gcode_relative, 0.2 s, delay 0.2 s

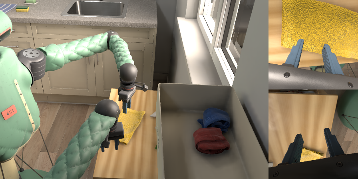R 592 -24 118, -3 13 -99, -87 -49 -4, 43. L 557 298 68, -1 -4 -100, -7 -100 4, 39. Camera 897 -750 933, -23 79 -56, 96 29 3

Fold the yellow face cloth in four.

T1 G91 G1 X0.0 Y0.1 Z0.0
T2 G91 G1 X6.5 Y20.9 Z-4.8 A-1.1 B0.0 C0.4 S41.7
